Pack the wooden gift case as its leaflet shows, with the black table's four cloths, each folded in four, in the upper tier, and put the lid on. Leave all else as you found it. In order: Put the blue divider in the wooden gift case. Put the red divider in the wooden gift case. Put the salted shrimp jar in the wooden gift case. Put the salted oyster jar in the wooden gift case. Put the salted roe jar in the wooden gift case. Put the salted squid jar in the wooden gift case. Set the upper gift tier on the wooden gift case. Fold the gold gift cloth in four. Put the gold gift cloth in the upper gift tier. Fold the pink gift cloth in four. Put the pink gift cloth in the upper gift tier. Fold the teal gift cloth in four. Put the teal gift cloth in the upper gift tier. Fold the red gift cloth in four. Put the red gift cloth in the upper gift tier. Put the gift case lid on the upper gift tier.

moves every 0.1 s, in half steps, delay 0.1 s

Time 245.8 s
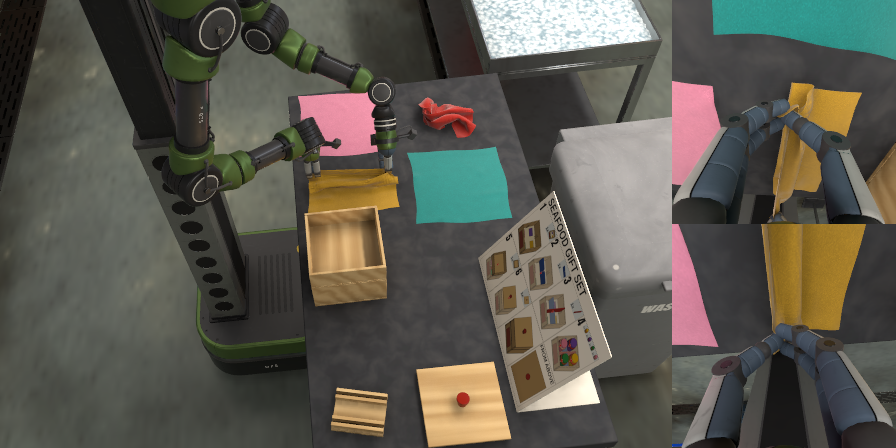C555 R456874556500600499511499401000t500491645i512500646m488501647e401787482 L508880564500600500510500401000t500505646i512497646m488494647e431789606

R490504543 L496502535
R491504541 L494502534
R490504539 L494502534500500500500
R492502538 L495502530
R493500530 L497502525
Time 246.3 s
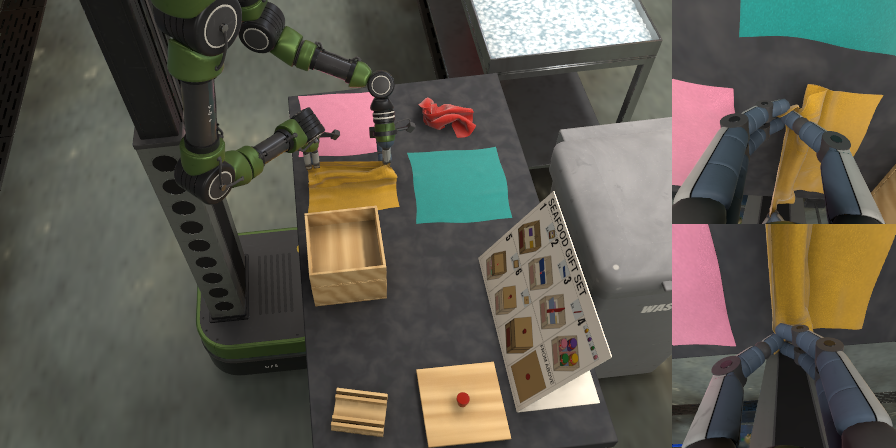C555 R455876565500600499511499401000t500491645i512500646m488501647e408789484 L507881571500600500510500401000t500505646i512497646m488494647e428790608

R495502519 L496502516
hold
hold
R497498501 L500498500
hold
hold
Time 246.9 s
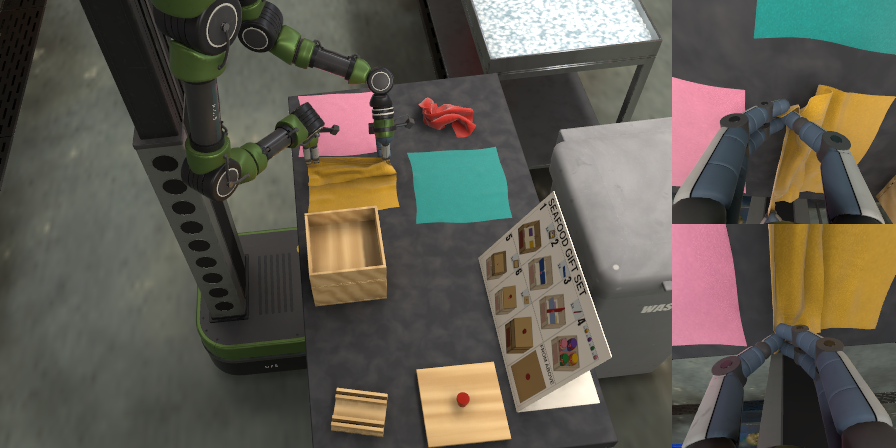C555 R455876569500600500511500401000t500491645i512500646m488501647e410789486 L507881574500600500510500401000t500505646i512497646m488494647e428790609

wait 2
R497500503 L499500502
R497502508 L499500504
R496504518 L497500508
R495506526 L498502512
R493508531 L496502516
R494508534 L496504516
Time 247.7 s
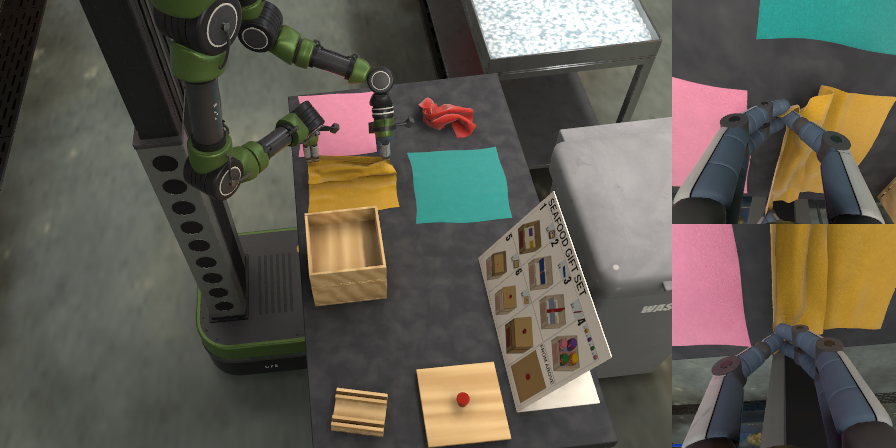C555 R455876572500600500511500401000t500491645i512500646m488501647e412790487 L507881576500600500510500401000t500505646i512497646m488494647e428790609

R493510536 L496504516
R493510536 L496504518
R492510538502502501500 L496504518
R493508536 L496502518
R493508536 L496502516
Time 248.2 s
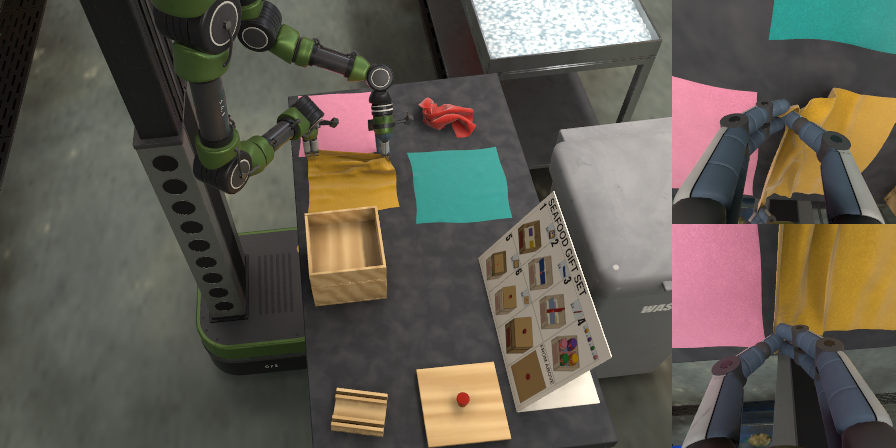C555 R454879579500600500510500401000t500491645i512500646m488501647e416791492 L506882579500600500510500401000t500505646i512497646m488494647e427790610

R493508531 L497502514
R493506525 L498502512
R496504518
L499500504
hold
